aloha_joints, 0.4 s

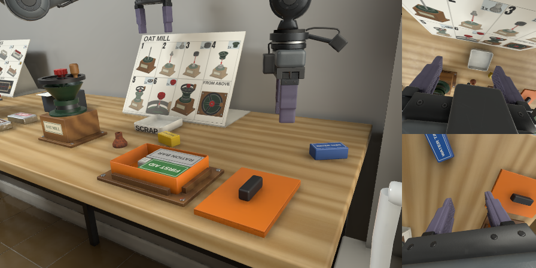R joints 52 76 -81 94 -63 -10 -11, 369 -497 116, -1 1 -100, -91 -42 0, 57. L joints 39 -17 -21 74 3 -115 24, 568 -13 285, 0 0 -100, 0 -100 0, 94. Torso joints 719. Base. Camera -223 -679 285, 79 51 -33, 53 -85 -5
[0.675, -0.289, -0.373, 1.283, 0.046, -2.008, 0.425, 1.00, 0.902, 1.327, -1.411, 1.635, -1.093, -0.171, -0.187, 0.60, 0.719, 0.000, 0.000, 0.000]

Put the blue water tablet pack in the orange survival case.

[0.674, -0.289, -0.372, 1.284, 0.046, -2.009, 0.425, 1.00, 0.987, 1.120, -1.416, 1.125, -1.127, -0.060, -0.602, 0.60, 0.719, 0.000, 0.000, 0.000]
